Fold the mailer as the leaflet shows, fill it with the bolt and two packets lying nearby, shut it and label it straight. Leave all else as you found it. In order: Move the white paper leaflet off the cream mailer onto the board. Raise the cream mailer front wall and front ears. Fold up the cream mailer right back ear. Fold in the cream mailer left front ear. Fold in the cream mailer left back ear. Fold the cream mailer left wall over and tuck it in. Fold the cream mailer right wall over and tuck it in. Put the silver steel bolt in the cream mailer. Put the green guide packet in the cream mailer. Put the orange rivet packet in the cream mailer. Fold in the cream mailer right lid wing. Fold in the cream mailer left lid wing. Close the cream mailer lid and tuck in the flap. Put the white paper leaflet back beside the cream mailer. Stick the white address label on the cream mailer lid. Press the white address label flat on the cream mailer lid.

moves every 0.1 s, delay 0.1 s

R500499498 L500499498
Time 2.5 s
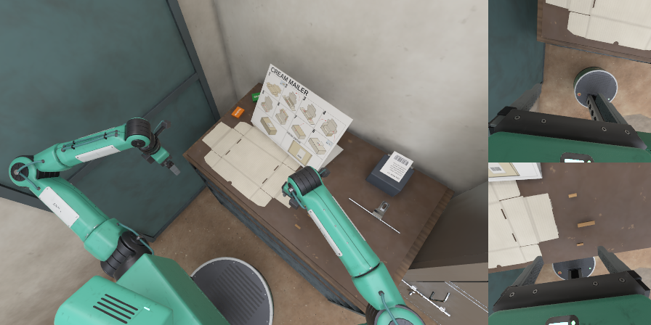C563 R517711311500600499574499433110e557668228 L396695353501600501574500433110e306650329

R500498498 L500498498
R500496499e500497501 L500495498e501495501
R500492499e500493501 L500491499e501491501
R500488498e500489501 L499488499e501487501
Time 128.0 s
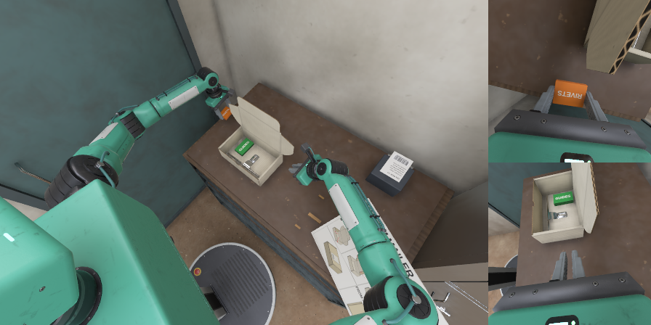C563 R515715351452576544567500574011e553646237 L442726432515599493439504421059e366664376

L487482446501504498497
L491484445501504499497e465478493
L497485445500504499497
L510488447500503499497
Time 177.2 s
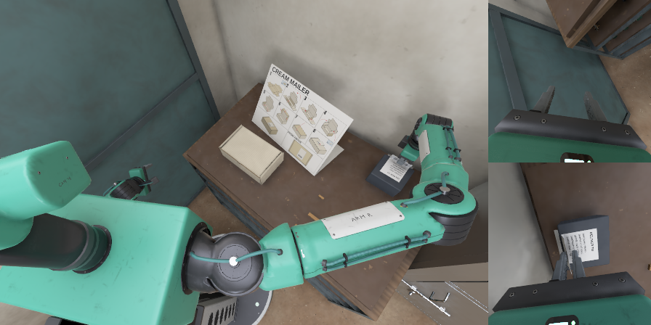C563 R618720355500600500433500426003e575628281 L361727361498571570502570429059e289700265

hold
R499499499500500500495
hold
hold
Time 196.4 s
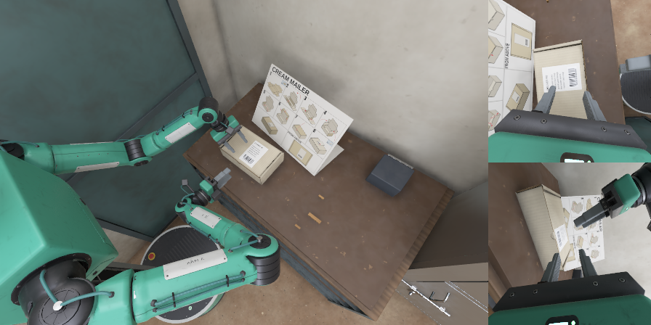C563 R452715350565518574512402513037e484661262 L462710378537592483418524448065e358696369

L483490513
L490494507
hold
L499499500
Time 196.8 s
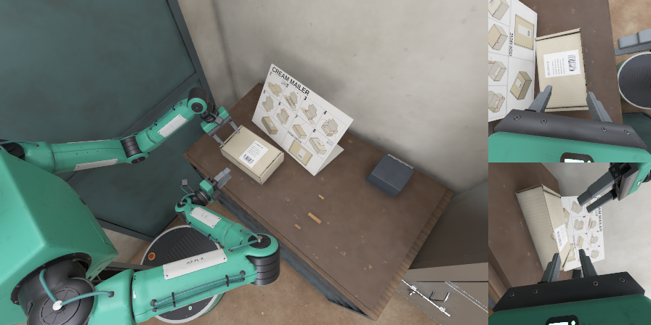C563 R452715350565518574512402513037e484661262 L455706384537591483418524448070e353697373

hold
hold
hold
hold
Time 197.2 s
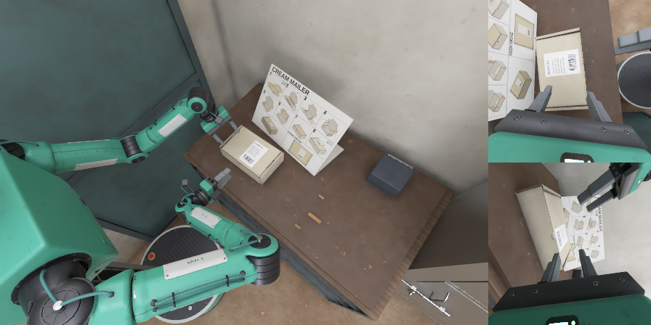C563 R452715350565518574512402513037e484661262 L455706385537592483418523448070e353697373

hold
hold
hold
hold
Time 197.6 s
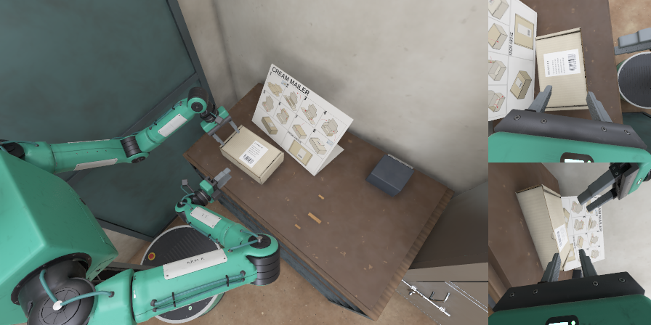C563 R452715350565518574512402513037e484661263 L455706385537592483418523448070e353697373

done
